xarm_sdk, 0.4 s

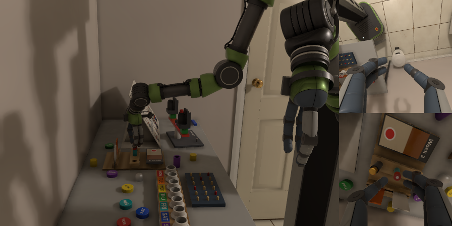R 483 -487 89, 0 0 -100, -9 100 0, 32, tips 0 -25 145, 12 23 146, -12 24 147. L 438 317 366, 0 0 -100, 57 82 0, 36, tips 0 27 146, 12 -26 147, -12 -26 147. Base. Camera 862 673 578, -41 -87 -28, -91 42 2
right.set_servo_cartesian([483.5, -486.8, 88.6, -180.0, -0.1, -175.0])
right.set_gripper_position(213)
right.move_thumb(0.0, -25.0, 145.5)
right.move_index(11.5, 23.4, 146.2)
right.move_middle(-11.5, 23.9, 146.6)
left.set_servo_cartesian([438.3, 317.3, 365.8, -179.8, 0.0, 145.3])
left.set_gripper_position(244)
left.move_thumb(0.0, 27.2, 145.5)
left.move_index(11.5, -26.0, 146.8)
left.move_middle(-11.5, -26.2, 146.8)
base.move(0.0, 0.0, 0.0)

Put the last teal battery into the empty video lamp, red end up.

right.set_servo_cartesian([483.5, -486.9, 73.1, -180.0, 0.0, -175.0])
right.move_thumb(0.0, -24.8, 145.4)
right.move_index(11.5, 23.6, 146.2)
right.move_middle(-11.5, 23.9, 146.4)
left.set_gripper_position(242)
left.move_thumb(0.0, 26.6, 145.5)
left.move_index(11.5, -25.8, 146.7)
base.move(0.0, 0.1, 0.0)
